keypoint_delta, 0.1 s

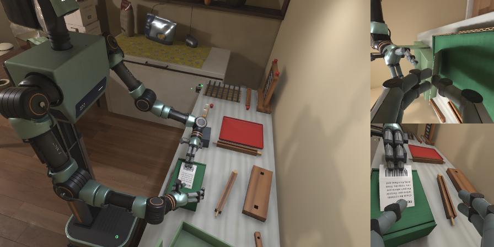R 95 836 541, 61 42 67, 79 -31 -53, 82, tips 0 -50 146, 12 50 147, -12 49 147. L 85 861 690, -22 37 -90, 15 93 35, 0, tips 0 7 145, 12 -7 146, -12 -9 146. Base. Camera 1831, 5 65 76, 100 -8 0

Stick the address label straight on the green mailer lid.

R503508515496501502503498497t500498500i500502500m500502500 L501505502501516507501517505t500499500i500501499m500502499
